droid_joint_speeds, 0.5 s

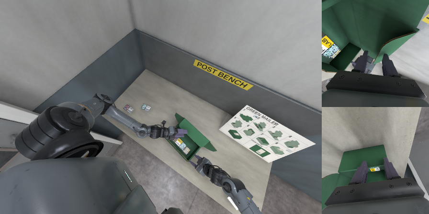R joints 56 45 -109 94 -27 -2 35, 353 -138 89, -3 51 -86, -100 -5 0, 47. L joints 14 42 -81 102 30 -7 -42, 405 39 187, 73 -62 -30, 39 2 92, 42. Torso joints 634. Base. Camera 199 44 943, 26 30 -92, 76 -65 0

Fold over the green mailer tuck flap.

[0.00, 0.00, 0.00, 0.00, 0.00, 0.00, 0.00, 0.50, 0.04, -0.04, 0.03, -0.09, -0.06, 0.01, 0.07, 0.56, 0.000, 0.000, 0.000, 0.000]
